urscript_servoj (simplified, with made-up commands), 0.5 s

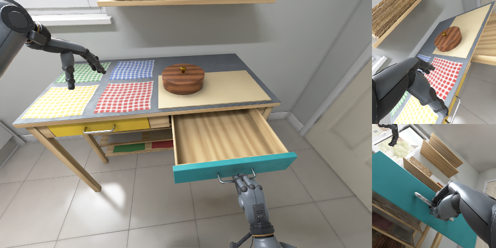R joints -10 70 -61 119 -100 -73 137, 372 -181 701, 90 11 -42, 41 5 91, 0, tips 16 42 123, 24 52 123, 6 48 123, -14 43 56. L joints 43 69 -9 103 80 -88 7, 603 331 971, 0 0 -100, -91 42 0, 96, tips 17 13 122, 29 -106 123, 6 -107 125, -18 -107 121. Torso joints 462. Base. Head 0 45. Camera 133 -1 1219, 71 0 -71, 0 -100 0
right: servoj([-0.1815, 1.2169, -1.0673, 2.0715, -1.7489, -1.2694, 2.3951])
right: rq_move(255)
right: set_thumb([0.016, 0.042, 0.123])
right: set_index([0.024, 0.052, 0.123])
right: set_middle([0.006, 0.048, 0.123])
right: set_ring([-0.014, 0.043, 0.056])
left: servoj([0.7560, 1.2038, -0.1498, 1.7974, 1.3908, -1.5343, 0.1306])
left: rq_move(0)
left: set_thumb([0.017, 0.013, 0.122])
left: set_index([0.029, -0.106, 0.123])
left: set_middle([0.006, -0.107, 0.125])
left: set_ring([-0.018, -0.107, 0.121])
set_torso([0.462])
set_base([0.000, 0.000, 0.0000])
set_head([-0.0017, 0.7855])

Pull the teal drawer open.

right: servoj([-0.2140, 1.2433, -1.0767, 2.0995, -1.7715, -1.3003, 2.3946])
right: set_thumb([0.021, 0.072, 0.108])
right: set_index([0.023, 0.041, 0.118])
right: set_middle([0.006, 0.037, 0.116])
right: set_ring([-0.013, 0.043, 0.057])
left: servoj([0.7487, 1.2072, -0.1431, 1.8037, 1.3931, -1.5332, 0.1317])
set_head([-0.0004, 0.7853])
